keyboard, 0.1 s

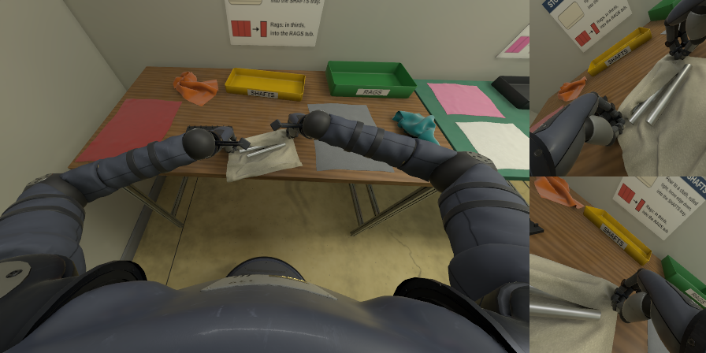R 96 488 485, -9 98 16, -5 -16 99, 0, tips 16 47 121, 21 55 124, 4 56 124, -12 53 122, -28 56 110. L -115 487 416, 10 98 15, -6 16 -99, 0, tips 15 -47 121, 22 -55 125, 4 -54 124, -13 -51 122, -27 -53 109. Base. Head 3 58. Camera 1353, 0 85 53, 100 0 0

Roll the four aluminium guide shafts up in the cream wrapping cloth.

R> r2 L> r2
